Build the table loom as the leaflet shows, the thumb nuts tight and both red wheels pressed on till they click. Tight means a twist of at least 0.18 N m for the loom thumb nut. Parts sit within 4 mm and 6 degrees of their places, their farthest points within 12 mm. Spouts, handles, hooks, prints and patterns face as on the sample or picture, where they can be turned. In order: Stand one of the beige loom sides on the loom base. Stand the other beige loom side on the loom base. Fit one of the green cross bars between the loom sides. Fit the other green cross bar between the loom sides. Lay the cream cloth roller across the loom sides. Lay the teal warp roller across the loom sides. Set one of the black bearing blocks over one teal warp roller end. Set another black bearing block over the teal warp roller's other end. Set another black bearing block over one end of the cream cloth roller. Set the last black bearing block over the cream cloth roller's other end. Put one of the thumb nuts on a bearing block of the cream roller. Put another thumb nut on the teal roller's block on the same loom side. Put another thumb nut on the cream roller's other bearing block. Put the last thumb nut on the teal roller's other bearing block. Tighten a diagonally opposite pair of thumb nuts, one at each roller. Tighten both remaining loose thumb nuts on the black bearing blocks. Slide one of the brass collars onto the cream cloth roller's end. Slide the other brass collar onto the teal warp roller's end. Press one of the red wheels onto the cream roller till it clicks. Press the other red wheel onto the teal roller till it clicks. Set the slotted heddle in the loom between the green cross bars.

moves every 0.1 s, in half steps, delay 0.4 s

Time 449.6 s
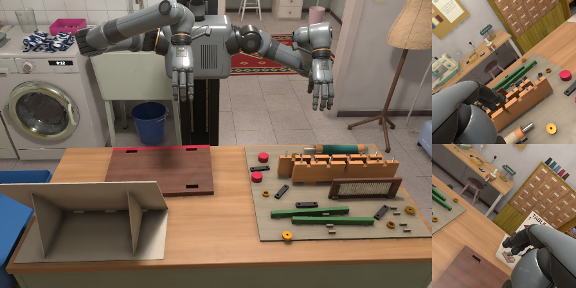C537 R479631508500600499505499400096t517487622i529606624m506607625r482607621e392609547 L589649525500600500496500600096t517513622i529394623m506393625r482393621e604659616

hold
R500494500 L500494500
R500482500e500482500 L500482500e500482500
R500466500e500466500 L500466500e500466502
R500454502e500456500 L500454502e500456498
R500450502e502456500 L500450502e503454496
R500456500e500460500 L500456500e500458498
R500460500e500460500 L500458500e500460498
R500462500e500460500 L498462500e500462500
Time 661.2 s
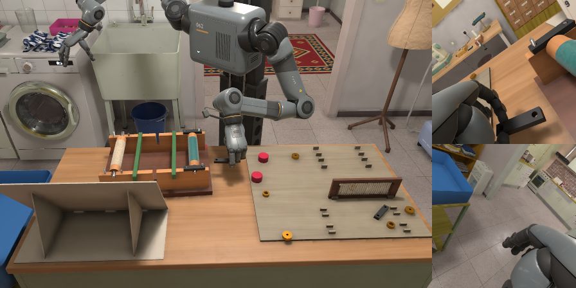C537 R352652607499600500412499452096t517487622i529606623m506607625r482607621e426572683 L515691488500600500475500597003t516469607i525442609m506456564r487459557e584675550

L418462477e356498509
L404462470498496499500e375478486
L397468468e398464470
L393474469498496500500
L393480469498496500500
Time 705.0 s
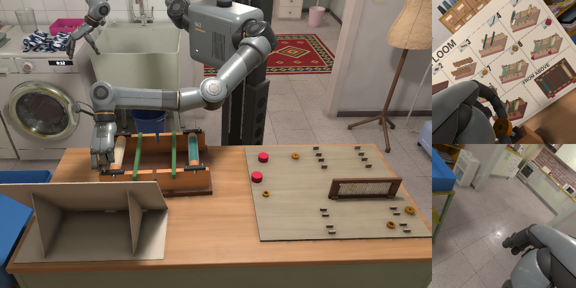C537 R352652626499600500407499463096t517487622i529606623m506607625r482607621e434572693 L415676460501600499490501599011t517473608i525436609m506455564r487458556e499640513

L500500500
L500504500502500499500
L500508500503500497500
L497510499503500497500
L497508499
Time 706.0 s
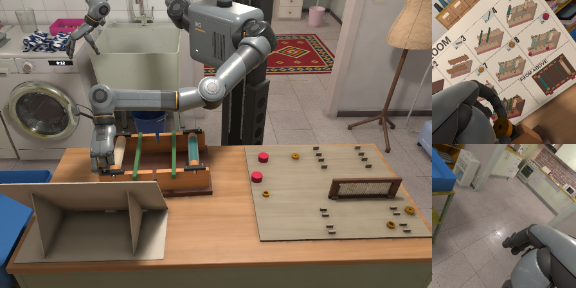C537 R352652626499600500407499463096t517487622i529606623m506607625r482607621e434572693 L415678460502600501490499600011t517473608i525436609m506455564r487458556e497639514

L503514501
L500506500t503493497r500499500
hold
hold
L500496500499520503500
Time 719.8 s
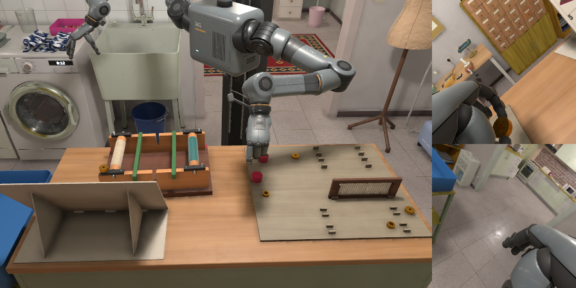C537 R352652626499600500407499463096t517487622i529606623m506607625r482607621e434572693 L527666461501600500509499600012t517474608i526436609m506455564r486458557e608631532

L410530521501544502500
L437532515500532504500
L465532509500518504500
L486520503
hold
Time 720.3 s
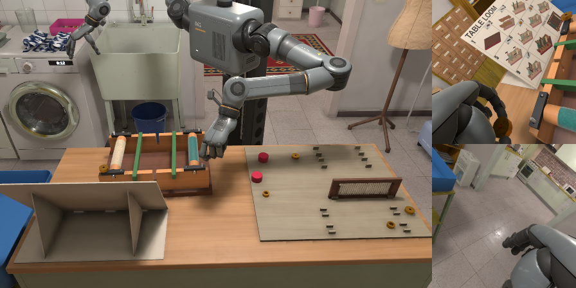C537 R352652626499600500407499463096t517487622i529606623m506607625r482607621e434572693 L498671466502600501554498584012t517474608i526436609m506455564r486458556e599622516

L500500500
hold
hold
L502504499
L502506499501500502500
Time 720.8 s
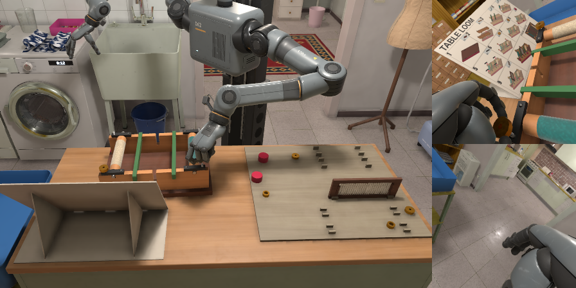C537 R352652626499600500407499463096t517487622i529606623m506607625r482607621e434572693 L492676468500600500564499577012t517474608i526436609m506455564r486458556e594624512

L502508499
L501508497501500502500
L502508499501500504500
L502506499
L502506499t503492497i499510496r500499500
L500506500
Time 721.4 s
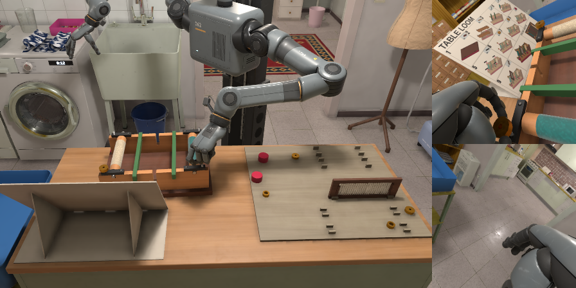C537 R352652626499600500407499463096t517487622i529606623m506607625r482607621e434572693 L492677468499600501564500577012t517474608i526436609m506455564r486458557e595625513

L500506500
L500506500
L500508500
L500508500
L500508500
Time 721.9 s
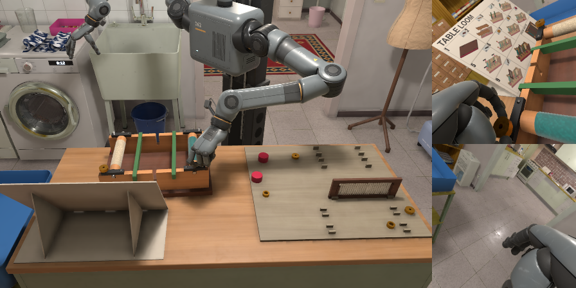C537 R352652626499600500407499463096t517487622i529606623m506607625r482607621e434572693 L492679468498600501564500577012t518474608i526436609m506455564r486457556e595626514

L500508500
hold
hold
hold
L500498500499518498500
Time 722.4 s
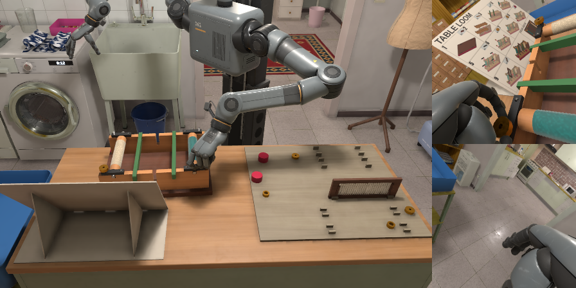C537 R352652626499600500407499463096t517487622i529606623m506607625r482607621e434572693 L492681467498600501564501577012t518474608i526436609m506455564r486457556e595627514

L497490499498542494500
L496490500499562496500
L494492500500574500500
L494494502500580500500
L496496501500582500500
L496496501500582500500
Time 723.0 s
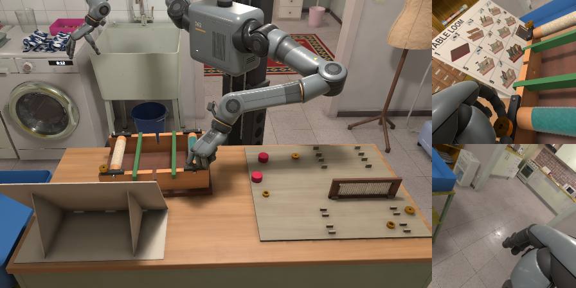C537 R352652626499600500407499463096t517487622i529606623m506607625r482607621e434572693 L492681467500600501575499567012t518474608i526436609m506455564r486457556e595623513

L497500503500588500500
L499502503500602500500
L499500503502590499500
L497498503502548499500
hold
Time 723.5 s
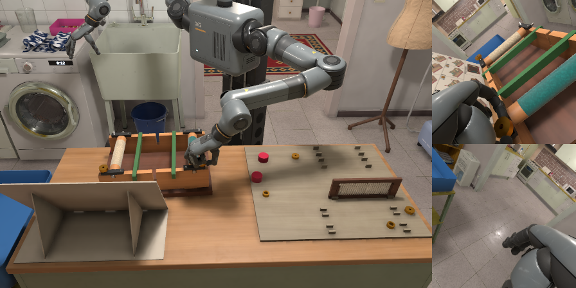C537 R352652626499600500407499463096t517487622i529606623m506607625r482607621e434572693 L491680467501600500600499499012t518474608i526436609m506455564r486457556e591618508

hold
hold
hold
hold
Lt500496498i500505497
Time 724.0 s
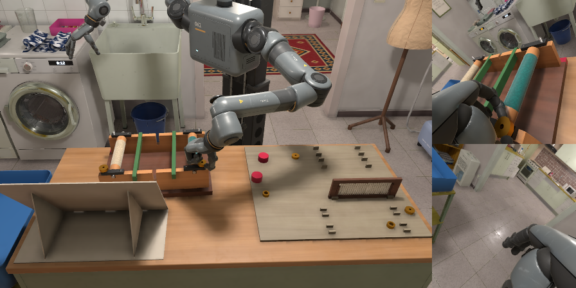C537 R352652626499600500407499463096t517487622i529606623m506607625r482607621e434572693 L491681467500600500583500444012t519474608i526436609m506455564r486457556e580629503

Lt500499500i500501500
Lt500501500i500499500
L500498500t500502500i500499500
Lt500502500i500498499
Lt500503500i500498499
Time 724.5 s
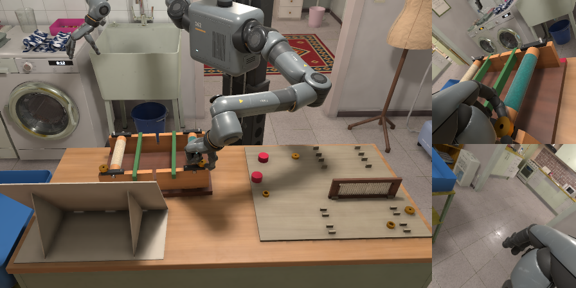C537 R352652626499600500407499463096t517487622i529606623m506607625r482607621e434572693 L491681467500600500583500444013t519474608i526435609m506455564r486457556e580629503

Lt500508500i501491499m500501504r500501503
Lt499508500i501492500m500501507r500501505
Lt499504499m500502507r500501505
Lt499500499m500500506r500501505
Lm500500505r500501505
L500498500500502500500r500501504
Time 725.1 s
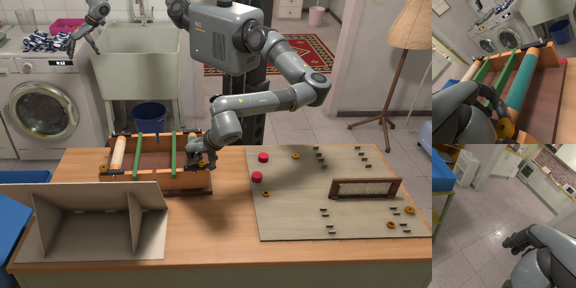C537 R352652626499600500407499463096t517487622i529606623m506607625r482607621e434572693 L491680467500600500583500444020t519479609i526431609m506455564r486457557e580629503

L500496500t500499500r500501503
L500496500
L504488500500498500500
L511470500500496500500
L533460496500488500500
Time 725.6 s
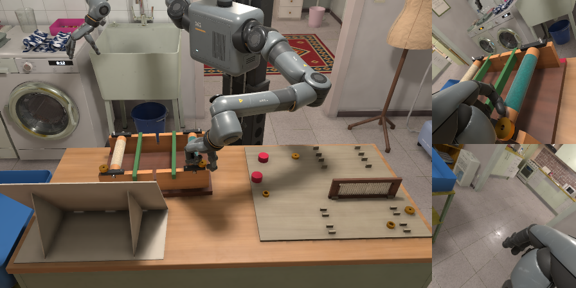C537 R352652626499600500407499463096t517487622i529606623m506607625r482607621e434572693 L491680467500600500583500444026t517483608i527425609m506456574r487459565e580629502

L569460491500474500500
L589468488500466500500i500501500e577414546
L586478489500468500500e560412546
L574486492502474499500e547456544
L571492490502472499500e548512548
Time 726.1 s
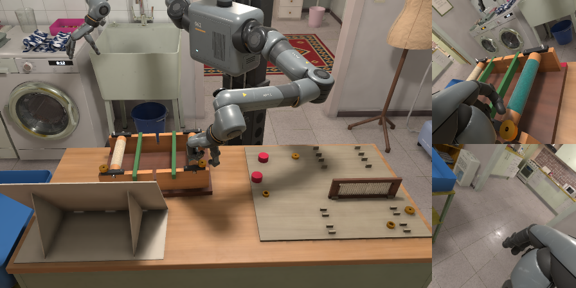C537 R352652626499600500407499463096t517487622i529606623m506607625r482607621e434572693 L494675467501600500585499447025t518482608i527425609m506456575r487460566e583625504

L591496485502464499500e559544566
L617494482500458500500e559548578
L630494483500454500500e556538586
L630494483499452498500
L626498482501452497500
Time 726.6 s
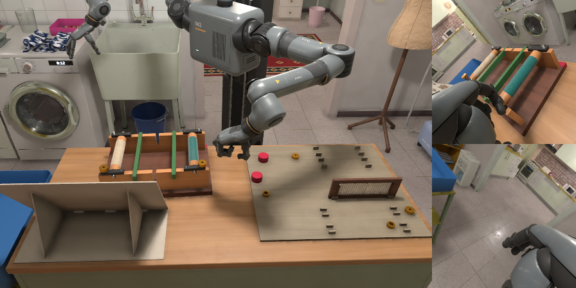C537 R352652626500600500407499463096t517487622i529606623m506607625r482607621e434572693 L516669464500600500597500474024t518482608i526426609m506456575r487460566e600612517

L621500482501454497500
L621504482501454497500e516534560
L624506483500454500500e510536556
L626506483500454500500e502542546
L624506483501454497500e498538535
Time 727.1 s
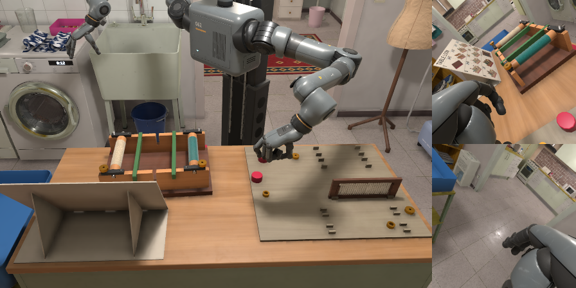C537 R353652626499600500407499463096t517487622i529606623m506607625r482607621e434572693 L549667459500600500598500517024t518482608i526426609m506456575r487460566e614622539

L620510483501452497500e502516527
L620510483499454498500
L621512482500454500500
L621512482500454500500
L620514483499454498500
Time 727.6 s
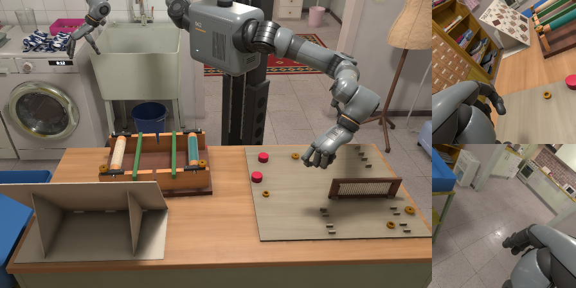C537 R353652626499600500407499463096t517487622i529606623m506607625r482607621e434572693 L583668454500600500582500558024t518482608i526426609m506456575r487460566e616632553

L620518483499454498500
L619520481500454500500e500492483
L619524481500454500500e500486477
L615528482499454498500e495496470
L609534483499458498500e490500461
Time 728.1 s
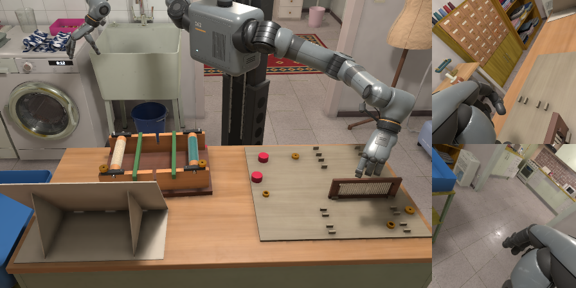C537 R352652626499600500407499463096t517487622i529606623m506607625r482607621e434572693 L617671450500600500548500588024t518482608i526426609m506456575r487460566e616633556

L586544485499466498500
L560550488499476498500
L529568491499488498500
L507582495
L499574498
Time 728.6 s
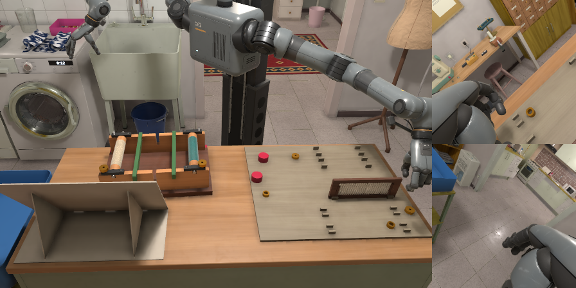C537 R352652626499600500407499463096t517487622i529606623m506607625r482607621e434572693 L650678445499600500507500600024t518482608i526426609m506456575r487460566e615631549

L497550497
L497526499
hold
hold
hold
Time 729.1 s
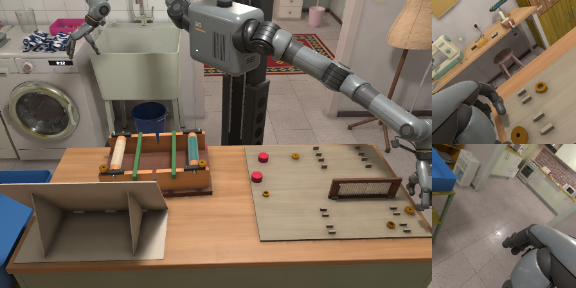C537 R352652626499600500407499463096t517487622i529606623m506607625r482607621e434572693 L658696444500600500496500600024t518482608i526426609m506456575r487460566e611637541

L497514499501498497500
L497530499
L498532501
L498526501
L500516500
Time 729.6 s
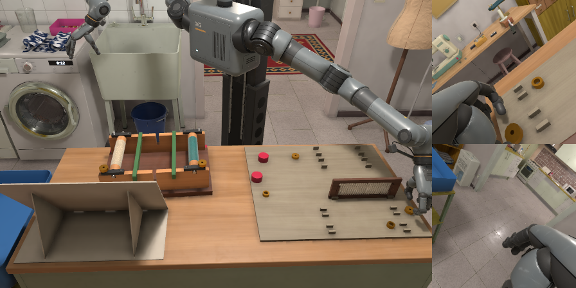C537 R352652626499600500407499463096t517487622i529606623m506607625r482607621e434572693 L658699444500600500496500600024t518482608i526426609m506456575r487460566e610638540

L500510500
hold
Li500499500
hold
hold
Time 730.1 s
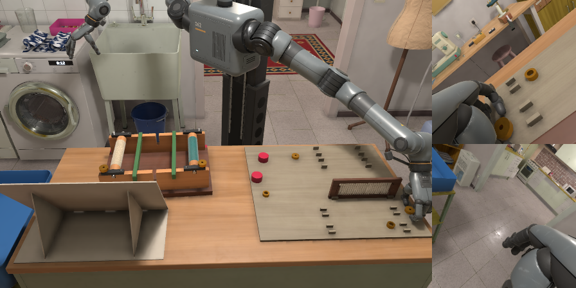C537 R352652626499600500407499463096t517487622i529606623m506607625r482607621e434572693 L658706444501600500495500600024t518482608i526426609m506456575r487460566e608641539

Lt500495500i500505500
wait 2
Li500504500
Li500504500
Lt500498500i500504500
Lt500497500i500504500
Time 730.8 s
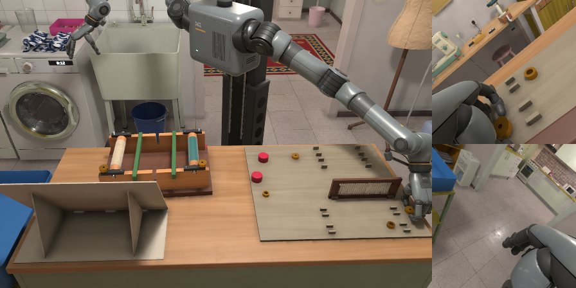C537 R352652626499600500407499463096t517487622i529606623m506607625r482607621e434572693 L658706444501600500495500600019t518478608i526430608m506456575r487460566e608641539

Lt500496500i500504500
Lt500499500i500500501
Lt500498499i500502499m500500499r500500499
Lt500495498i499506497m500500497r500500497
Lt501492497i500508496
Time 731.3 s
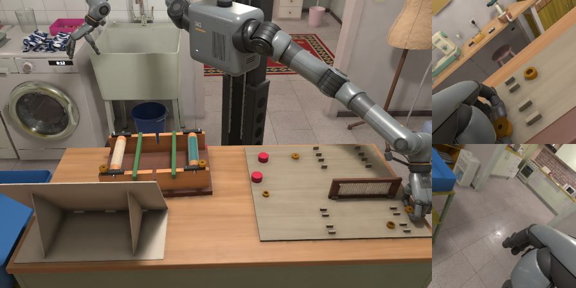C537 R352652626499600500407499463096t517487622i529606623m506607625r482607621e434572693 L658706444501600500495500600014t518476608i526434609m506456575r487460566e608641539

Lm500500497r500500497
Lt501491498i499509497m500500497r500500497
Lt501492498m500500497
Lm500500497r500500497
Lm500500497r500500497
L502488499
L502462499i499509496m500500497r500499497
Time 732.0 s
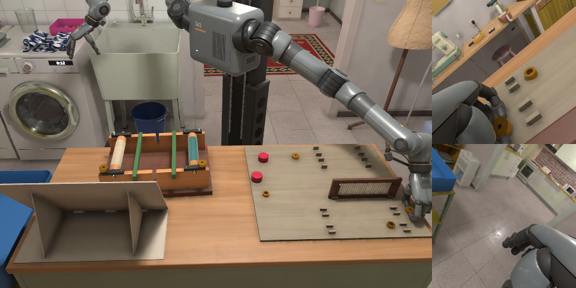C537 R352652626499600500407499463096t517487622i529606623m506607625r482607621e434572693 L658706444501600500495500600011t517473607i526436608m506456571r487460563e608641538

L494434500
L477414500
L453410501500502500500t502492497m500499498r500499499e529470549
L425418500500504500500e526472552
L404432500500504500500
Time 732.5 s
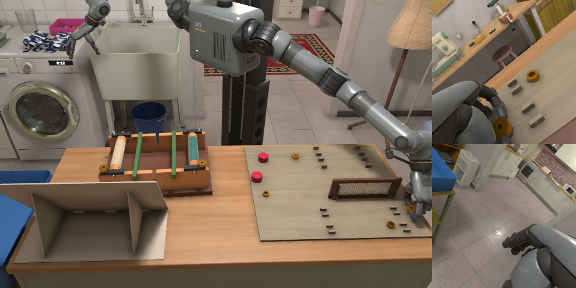C537 R352652626499600500407499463096t517487622i529606623m506607625r482607621e434572693 L658703443501600500495500600011t517473608i525436609m506456566r487459559e609640540

L391444500500504500500
L386456502501506502500e501514525
L382464504e494526517
L380468505501504502500e495518510
L381472506501506502500
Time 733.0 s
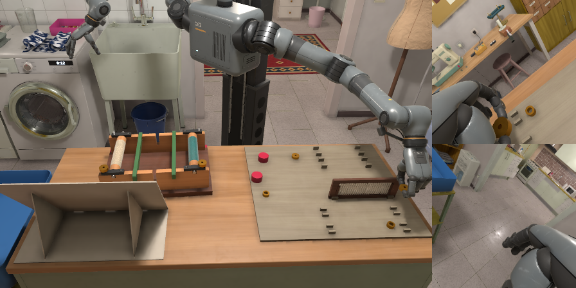C537 R352652626499600500407499463096t517487622i529606623m506607625r482607621e434572693 L642681444502600500497500600011t517473607i525436609m506455564r487458557e616633553

L380476511501506502500
L378478512500506500500
L379480514500506500500
L378484516
L379486518501504502500e497496475
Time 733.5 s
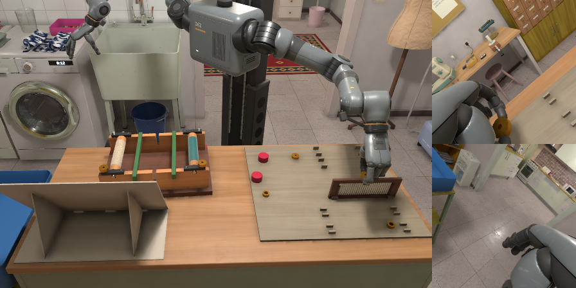C537 R352652626499600500407499463096t517487622i529606623m506607625r482607621e434572693 L609671445501600500502500600011t517473607i525436609m506455564r487458557e615636558

L379488520501506502500e497492469
L380488522501506502500e494490462
L380490522500506500500
L379492524500506500500
L378492529501504502500
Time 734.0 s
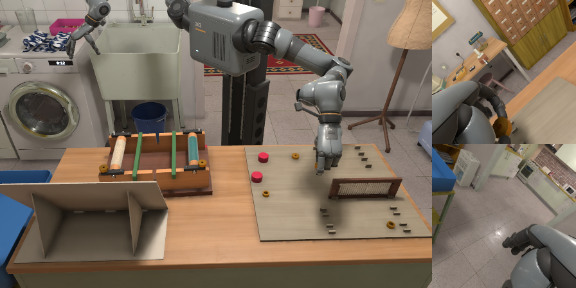C537 R352652626499600500407499463096t517487622i529606623m506607625r482607621e434572693 L579666449502600500506500600011t517473607i525436609m506455564r487458557e615637554

L379494531501504502500
L380496532501506502500e473468427
L380496532501506502500e465454419
L380496534501506502500
L391498535501506502500
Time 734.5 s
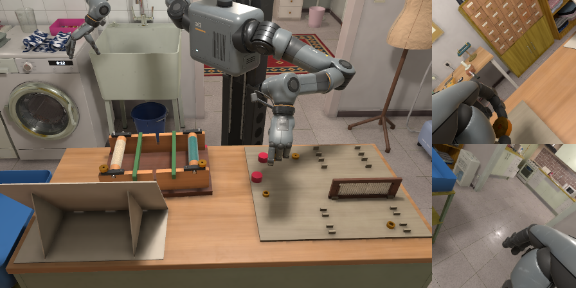C537 R352652626499600500407499463096t517487622i529606623m506607625r482607621e434572693 L542664456501600500511500599011t517473607i526436609m506455564r487458557e611634540

L407498531
L417498529501504502500
L421500528
L421502528501504502500
L415502530501504502500
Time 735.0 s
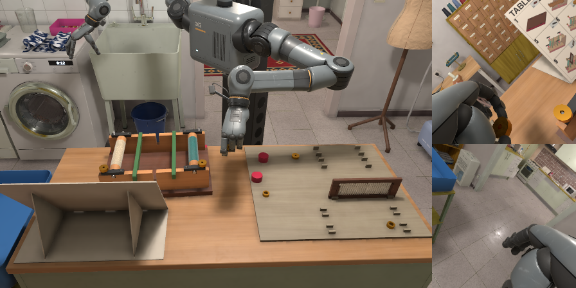C537 R352652626499600500407499463096t517487622i529606623m506607625r482607621e434572693 L510663466501600500516500599011t517473607i526436609m506455564r487458557e601621518

L405504536501504502500
L393504545501506502500
L386504549500506500500
L385504552500506500500t503492497r500499500
L385506552501506502500
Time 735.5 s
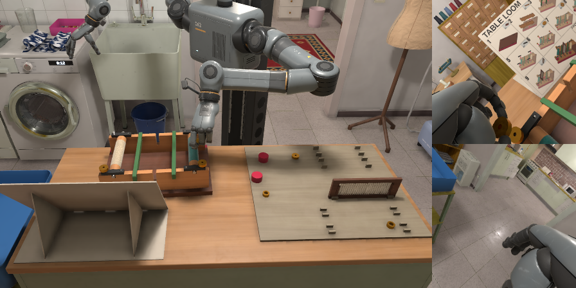C537 R352652626499600500407499463096t517487622i529606623m506607625r482607621e434572693 L488663474501600500518500598011t517473607i526436609m506455564r487458557e583622503

L389508552501504502500e381520496
L390510554499504503500e386512504
L391512556499506503500e386508515
L391516558e390506525
L393518557501504502500e394502531
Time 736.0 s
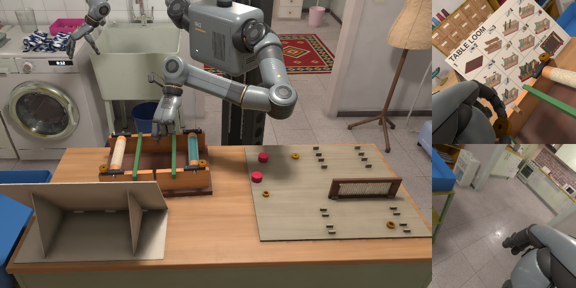C537 R352652626499600500407499463096t517487622i529606623m506607625r482607621e434572693 L457665487501600500523500597011t517473607i526436609m506455564r486457557e550637496

L399522555501506502500e405500536
L406528552e415500541
L431530539501502502500
L458530524501502502500
L482520509
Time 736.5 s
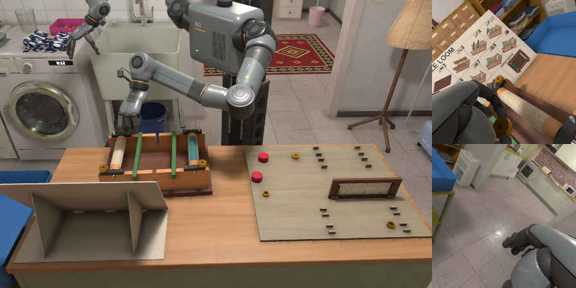C537 R352652626499600500407499463096t517487622i529606623m506607625r482607621e434572693 L426669502501600500527500596011t518473608i526436609m506455564r486457557e519639500

L496508501
hold
hold
hold
L502502499
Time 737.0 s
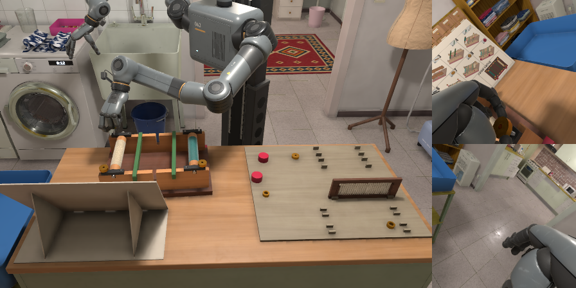C537 R352652626499600500407499463096t517487622i529606623m506607625r482607621e434572693 L410676512500600500529500596011t518473608i526436609m506455564r486457557e504640509

L501506497499500498500
L501510497499500496500
L501510497499500496500
L502508499
L500506500
